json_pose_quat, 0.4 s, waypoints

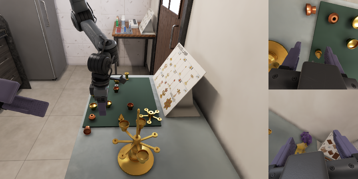R 398 -170 430, 89 42 -17, 38 -48 79, 94. L 253 159 125, 0 0 -100, -57 82 0, 58. Base. Camera 651 -263 597, -42 72 -55, 85 52 3
{"right": {"position": [0.398, -0.170, 0.430], "rotation": [0.154, 0.591, 0.486, 0.625], "gripper": 0.094}, "left": {"position": [0.253, 0.159, 0.125], "rotation": [0.001, -0.297, 0.955, 0.002], "gripper": 0.058}, "base": [0.000, 0.000, 0.000]}

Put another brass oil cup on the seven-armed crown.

{"right": {"rotation": [0.155, 0.591, 0.485, 0.626]}, "left": {"position": [0.179, 0.291, 0.089]}}
